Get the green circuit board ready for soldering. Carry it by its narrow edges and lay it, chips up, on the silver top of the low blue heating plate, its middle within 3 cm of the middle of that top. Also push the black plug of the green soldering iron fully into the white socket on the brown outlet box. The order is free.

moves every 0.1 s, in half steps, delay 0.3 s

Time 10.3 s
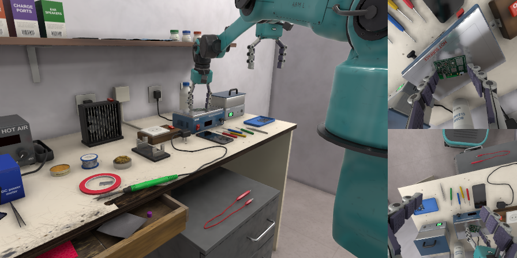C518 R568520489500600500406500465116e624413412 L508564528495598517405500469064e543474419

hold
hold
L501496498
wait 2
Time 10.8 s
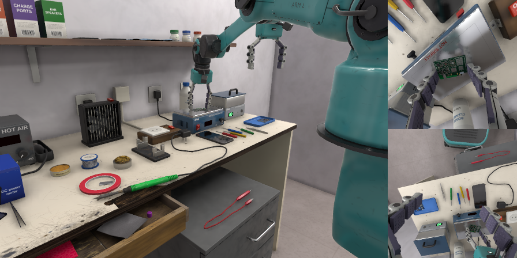C518 R568521490500600500406500465116e624413412 L508564528495599516405500469064e543474419

hold
L501496498500500500508
hold
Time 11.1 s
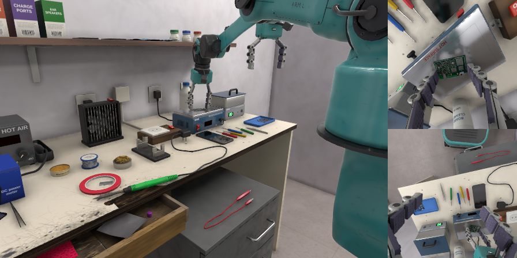C518 R568521490500600500406500465116e624413412 L508564528495598516405500469064e543474419

hold
hold
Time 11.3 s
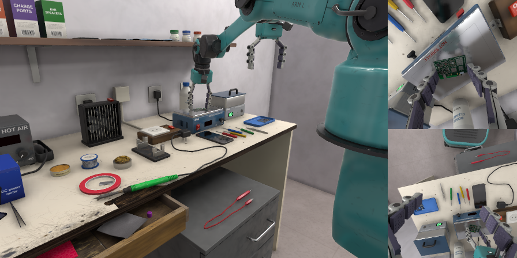C518 R568521490500600500406500465116e624413412 L508564528495598517405500469064e543474419

hold
hold
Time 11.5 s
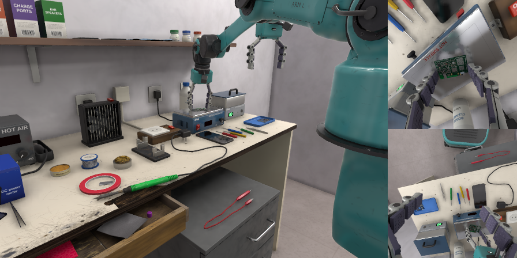C518 R568521490500600500406500465116e624413412 L508564528495598516405500469073e543474419

hold
hold
L499498496
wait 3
L501492498
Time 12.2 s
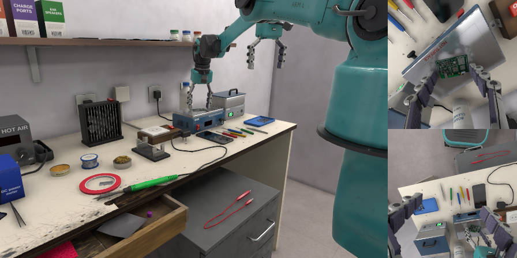C518 R568521490500600500406500465116e624413412 L508564528495599516405500469072e543474419

L500470494502502499500
L498448486502506499500
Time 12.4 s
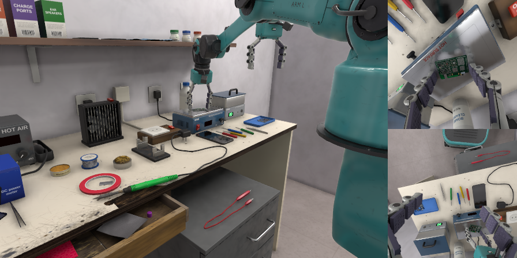C518 R568521490500600500406500465116e624413412 L508564528495598516405500469072e543474419

L492434473500518500500
L488436458498532501477
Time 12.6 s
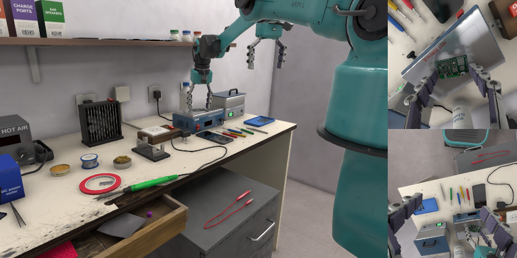C518 R568521490500600500406500465116e624413412 L508564528495599516405500469072e543474419

L484452444498540501500
L479470435498546499500
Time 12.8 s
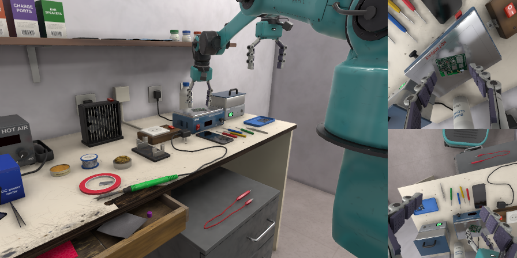C518 R568521490500600500406500465116e624413412 L508560527495598517404500471072e543471418

L480488431498546499500
L479500429498546499500
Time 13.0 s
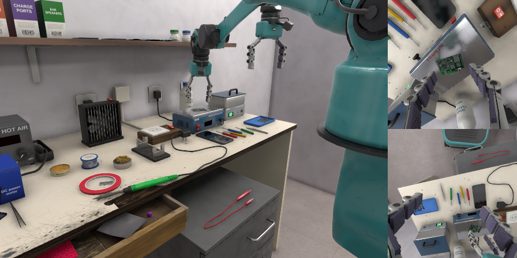C518 R568521490500600500406500465116e624413412 L507555523497598517402500480072e543465416

L479508429498546499500
L479512429499546498500
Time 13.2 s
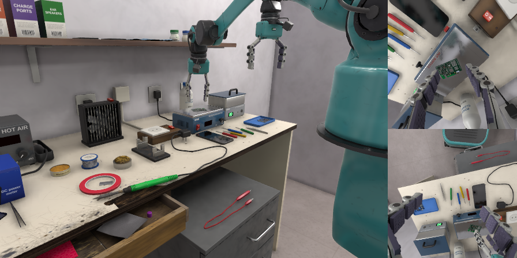C518 R568521490500600500406500465116e624413412 L505553518499599517400500492050e542458414

L477512430499546498500
L477514430500546500500
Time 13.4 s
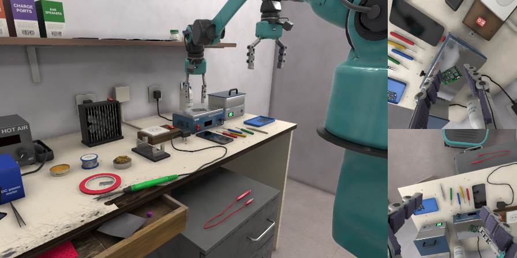C518 R568521490500600500406500465116e624413412 L503553513501599517400500505049e540454411

L477514430500546500500
L479516429502548499500
